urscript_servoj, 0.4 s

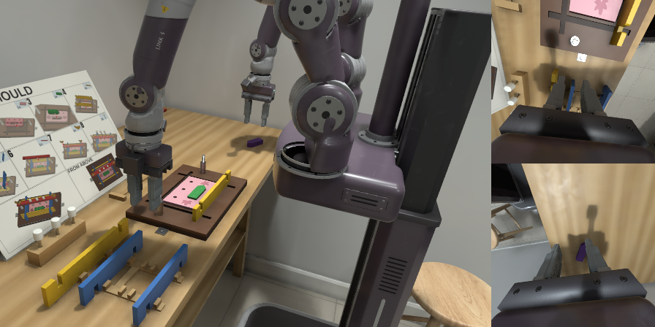R joints 20 5 34 124 1 18 69, 301 -273 117, 0 0 -100, 100 1 0, 46. L joints 16 20 26 116 1 19 73, 362 271 97, 1 -1 -100, -100 0 -1, 32. Torso joints 686. Base. Camera 5 811 494, 25 -87 -43, -94 -32 9
servoj([0.3415, 0.0861, 0.5945, 2.1559, 0.0088, 0.3079, 1.2106]) # right
rq_move(131) # right
servoj([0.2720, 0.3427, 0.4465, 2.0241, 0.0247, 0.3237, 1.2782]) # left
rq_move(169) # left
set_torso([0.686])
set_base([0.000, 0.000, 0.0000])

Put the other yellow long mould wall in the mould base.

servoj([0.3406, 0.0860, 0.5938, 2.1555, 0.0052, 0.3093, 1.2150]) # right
servoj([0.4705, 0.4950, 0.3739, 1.8032, -0.0005, 0.4614, 1.1029]) # left
set_base([0.000, 0.000, -0.0001])
